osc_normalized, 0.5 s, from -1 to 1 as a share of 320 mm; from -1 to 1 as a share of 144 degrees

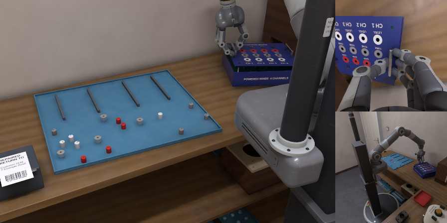R 704 -123 917, -6 -20 -98, 25 95 -21, 12, tips 0 -14 175, 30 11 177, 0 21 178, -30 10 177. Base. Camera -567 599 1549, 79 -28 -55, -33 -94 0

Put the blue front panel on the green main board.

[-0.010, 0.006, -0.003, 0.002, 0.000, 0.000, 1.00, 0.000, 0.000, 0.000, 0.000, 0.000, 0.000, 0.000, 0.000, 0.000, 0.000, 0.000, 0.000, 0.000, 0.000, 0.000]
